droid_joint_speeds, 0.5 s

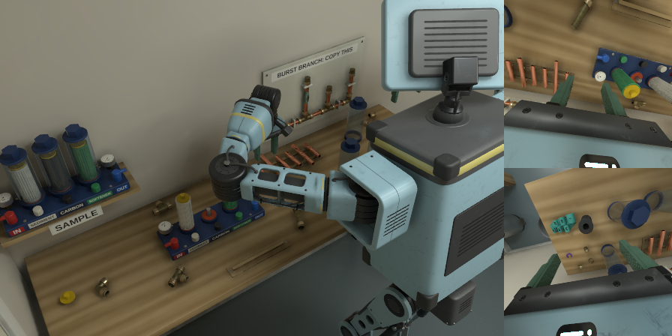R joints 108 65 -87 112 -82 98 -131, 402 -331 270, 0 1 -100, 0 100 1, 110. L joints 97 48 -81 105 90 -98 57, 446 244 232, 0 1 -100, 0 100 1, 52. Torso joints 510. Base. Camera -504 876 1190, 64 -39 -67, -54 -84 -2

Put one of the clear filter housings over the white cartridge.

[0.00, 0.00, 0.00, 0.00, 0.00, 0.00, 0.00, 0.00, 0.07, -0.53, -0.04, 0.06, 0.04, 0.02, 0.61, 0.53, -0.001, 0.000, 0.000, 0.000]
